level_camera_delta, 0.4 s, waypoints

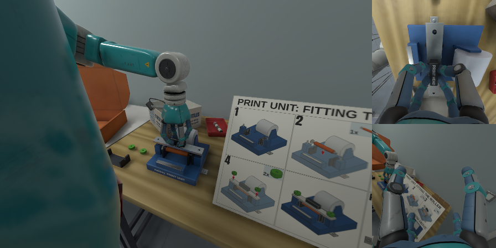R 385 -88 -18, -21 7 97, 92 36 18, 126, tips 0 -73 123, 72 0 123, 0 72 123, -72 0 123. L -29 231 332, 1 100 1, -40 0 92, 20, tips 0 16 121, 17 0 121, 0 -17 122, -17 0 122. Base. Head 54 27. Camera 334, 0 46 89, 100 0 0

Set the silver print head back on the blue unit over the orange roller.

R500500500 L499505501500500500486t500472479i459499461m500542458r541499460 B500500500 E499499
